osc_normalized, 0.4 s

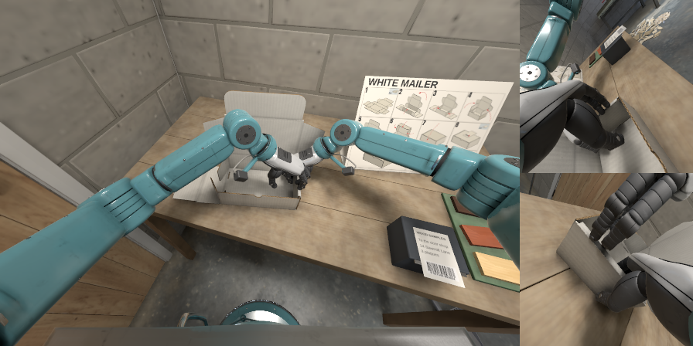R 532 -118 20, 9 0 -100, -1 100 0, 3, tips 17 39 123, 25 57 125, 7 56 124. L 458 -76 89, 6 -6 -100, 4 100 -5, 53, tips 15 -13 125, 22 -84 126, 4 -79 125. Base. Head 0 52. Camera 156 1 521, 62 0 -78, 0 -100 0

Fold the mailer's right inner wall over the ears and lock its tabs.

[0.000, 0.000, 0.000, 0.000, 0.000, 0.000, 1.00, -0.038, -0.122, 0.083, 0.003, 0.080, 0.045, -0.001, 0.056, 0.037, 0.000, 0.000, 0.000, 0.000, 0.000, 0.000, -0.11, 0.000, 0.000, 0.000, -0.005, 0.016, -0.007, 0.001, -0.010, 0.000, 0.000, 0.000, 0.000, 0.000, 0.000]
